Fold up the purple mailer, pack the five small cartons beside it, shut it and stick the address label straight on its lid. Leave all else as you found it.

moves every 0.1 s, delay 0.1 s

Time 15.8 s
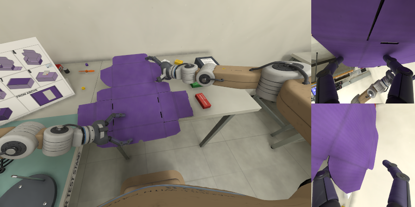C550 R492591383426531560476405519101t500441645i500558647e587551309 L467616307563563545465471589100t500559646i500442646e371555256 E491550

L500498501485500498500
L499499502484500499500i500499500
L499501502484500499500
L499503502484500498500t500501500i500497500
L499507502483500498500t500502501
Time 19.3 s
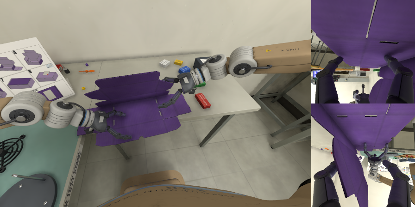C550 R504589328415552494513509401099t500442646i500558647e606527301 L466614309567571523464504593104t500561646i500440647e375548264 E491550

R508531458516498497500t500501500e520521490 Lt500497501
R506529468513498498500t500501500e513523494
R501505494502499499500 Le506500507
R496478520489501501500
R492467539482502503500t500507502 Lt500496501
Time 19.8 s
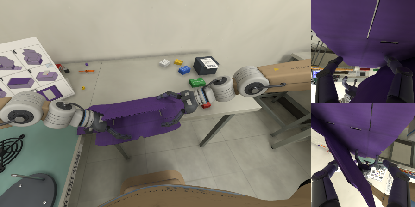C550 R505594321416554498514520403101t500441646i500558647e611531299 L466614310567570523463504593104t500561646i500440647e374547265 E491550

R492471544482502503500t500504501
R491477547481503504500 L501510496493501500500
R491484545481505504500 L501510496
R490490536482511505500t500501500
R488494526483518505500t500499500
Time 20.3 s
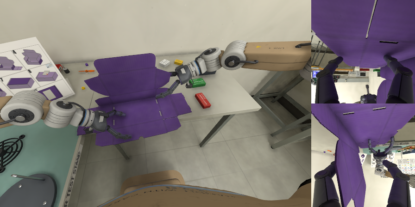C550 R500583343412545489505486401097t500444647i500558647e599534306 L466614309567571523463504593103t500560646i500440647e375547265 E491550

R489497522483520505500t500498500
R489498523483520505500t500497500
R489500523483520505500t500497499
R489501523483521505500
R491502522483521506500
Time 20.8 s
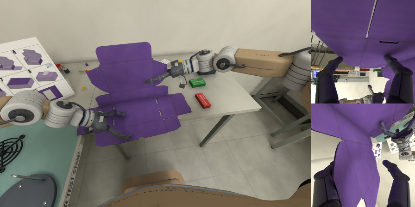C550 R494583356408537509473454415101t500441646i500558647e596542307 L466614309567571523464504593104t500560646i500440647e375547265 E491550

R492502520483520507500
R495501518483518508500e496513500
R500500517484517509500e499512499
R517502515490511506500t500501500 Lt500497500
R535503514495506503500
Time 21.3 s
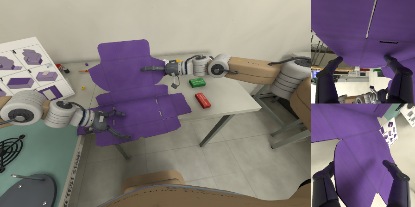C550 R495584367409530527459428443101t500441646i500558647e596548306 L466613309567571523464504593104t500560646i500440647e375547265 E491550

R545499507
R549493501 L501508496t500501501i500497500
R550489497 L501498496
R546489497 L499487497t500501502
R529492497 L494482501492498502500t500500501
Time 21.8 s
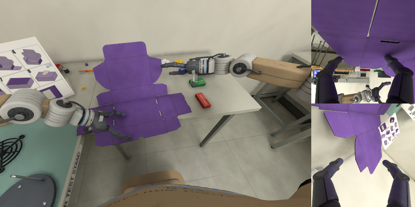C550 R520581368409530529459427445100t500441646i500558647e611546298 L466611308567572520464508593108t500562646i500438647e375545264 E491550

R509495497 L489485504490496505500t500501500
L485488507489495507500t500501499
L485490508489495507500
L485490508490495508500
L487490507491495507500t500501500
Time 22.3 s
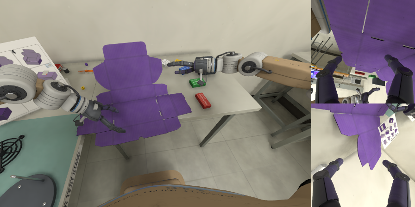C550 R522580368409530528459427445100t500441646i500558647e613545297 L458605312556582511454520587109t500563646i500437647e378536269 E491550

L492494504495497504500
L497497501498499502500
hold
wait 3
L499499498
hold
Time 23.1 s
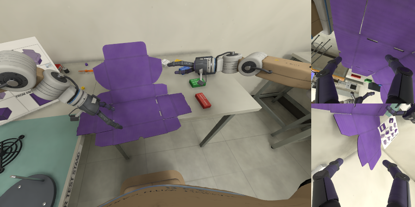C550 R522580368409530528459427445100t500441646i500558647e613545297 L456604313552585508451522584110t500564646i500437647e380533270 E491550

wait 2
Li500499500
Lt500503500i500496500
Lt500507500i500492500
Lt500509500i500491500
Lt500507500i500493500
hold
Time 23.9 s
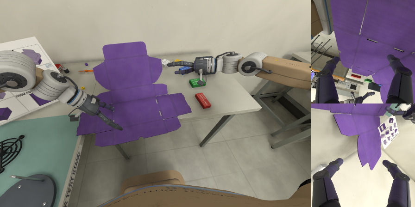C550 R522580368409530528459427445100t500441646i500558647e613545297 L456604313552585508451522584126t500572646i500428646e380534270 E491550

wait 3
Rt500499501i500501500
Rt500495501i500505500
Rt500490501i500510501
Rt500490501i500513500
Rt500490499i500511499
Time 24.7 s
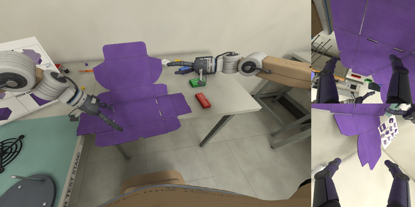C550 R522581368409530528459427445120t500432647i500568647e613545297 L456604313552585508451522584126t500575646i500426646e380534270 E491550

Rt500494499i500506499
hold
hold
hold
R494504493499501495500t500512500i500487500 L488493502504501504500t500488500i500512500
R487508488497502489500t500513500 L478487504508502508500
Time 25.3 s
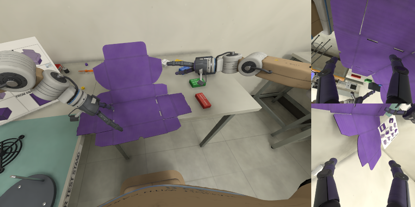C550 R522581368409531528458427445126t500426646i500574646e613545297 L455604313552585508451522584126t500574646i500426647e379532269 E491550

R484509485496503487500t500511500i500488500e493484506 L473484504509503509500t500489500i500511500
R485510485496503487500t500507500i500489500 L473484505509503509500t500493500i500511500
R486510486496502487500t500505500i500488500 L475484505509502510500t500494500i500511500
R486511486495502486500t500505500i500488500 L476485505509502510500t500495500i500511500
R485511486496503486500t500506500i500488498 L479486503509503510500t500494500i500511500
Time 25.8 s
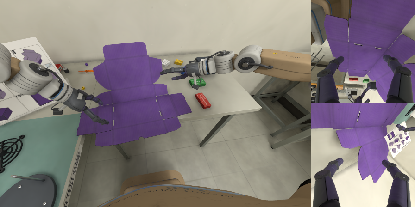C550 R514588361420553529440436452093t500443646i500552647e608538300 L441596317537590522453498588094t500557647i500447647e375525264 E491550

R485510486496503487500t500507500i500488493 L484489500509503509500t500493499i500511495
R486509486496502487500t500508499i500487487 L500497493506502507500t500492499i500511491
R486510486496502486500t500508499i500488486 L516505488504502506500t500492500i500513485
R486511487496503486500t500508495i500497493 L524509486502501504500t500492496i500507490e515497516
R486510486496503487500t500509492i500497496 L525510485502501503500t500492493i500504493e518497517
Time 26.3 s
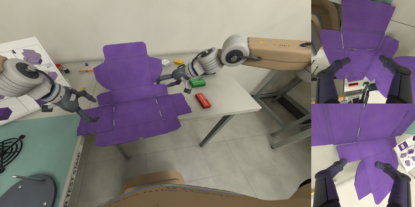C550 R507595354437573528424449460061t500454645i500532633e596531307 L440595315526591531459482589063t500546646i500466635e378522266 E491550

R486510486496503487500t500509489 L524509485502501503500t500492490i500502497
R486510486496503487500t500511491i500500499 L524510484502501504500t500490488
R485510486496503486500t500510499i500492497 L524510485502502504500t500489496i500507498
R485511485496502486500t500497502i500499499 L524509485502502503500t500502502i500501500
R485511485496502487500t500498497 L524509485502501503500t500502499i500499500
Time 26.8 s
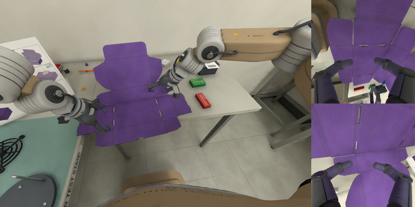C550 R500602347458588524411467468042t500470635i500528630e576526311 L453601308521592534462476589042t500531634i500472630e390521276 E491550

R486510486496503487500t500500494i500503501 L524509485502501503500t500500495i500498500
R487510486496503487500t500504497i500496499 L524509485502501503500t500493497i500509496
R486510486496503487500t500509499i500486495 L524509485502501503500t500501500i500499500
R486510486496503486500t500499500i500499500 L525509485502502503500t500501499e544491513
R487510487496502487500t500499498i500506502 L524510486502502504500e547488510
